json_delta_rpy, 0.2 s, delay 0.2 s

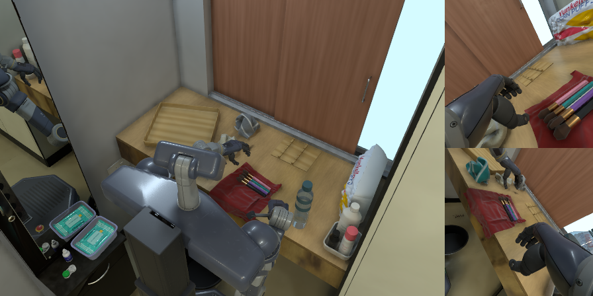R 368 -107 914, 7 5 -100, 85 53 9, 40, tips 15 19 124, 21 74 126, 4 74 125, -12 75 122, -28 77 109. L 596 192 877, 36 -26 -90, -86 28 -42, 50, tips 15 -15 124, 21 -79 125, 4 -80 125, -13 -80 122, -28 -82 110. Base. Camera -453 -498 2235, 55 43 -72, 60 -80 -1

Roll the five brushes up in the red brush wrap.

{}
